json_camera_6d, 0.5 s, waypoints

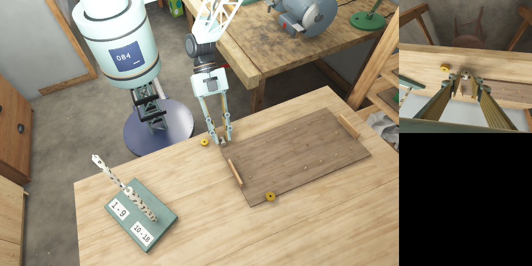R 83 10 933, 24 96 16, 96 -26 8, 33. Camera 805, -12 -57 -81
{"arm": {"position": [0.083, 0.010, 0.933], "rotation": [-0.121, -0.135, 0.983, 0.963, -0.257, 0.084], "gripper": 0.033}}

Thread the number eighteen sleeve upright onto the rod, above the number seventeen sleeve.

{"arm": {"position": [0.083, 0.010, 0.933], "rotation": [-0.122, -0.135, 0.983, 0.963, -0.257, 0.084], "gripper": 0.000}}
